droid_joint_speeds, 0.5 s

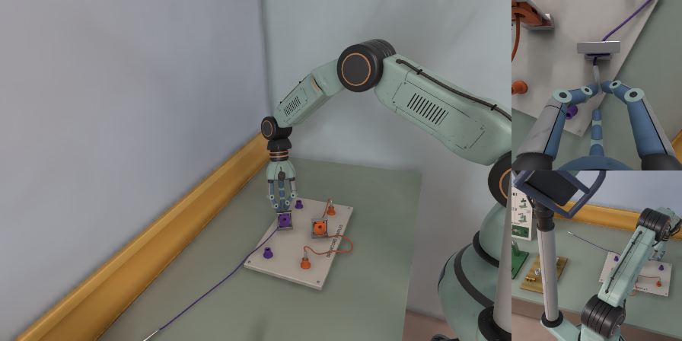R joints -7 50 74 13 62 -22, 530 125 857, -25 19 -95, 91 39 -16, 35, tips 0 -7 146, 13 9 149, -46 27 152. Torso joints 283. Base. Camera -137 689 1460, 72 -51 -47, -62 -78 -10

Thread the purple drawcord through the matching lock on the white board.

[-0.04, -0.11, 0.20, -0.31, -0.40, 0.53, 0.77, 0.000, 0.000, 0.000, 0.000, 0.000, 0.000, 0.000, 0.000, 0.000, 0.000, 0.000, 0.000, 0.000]
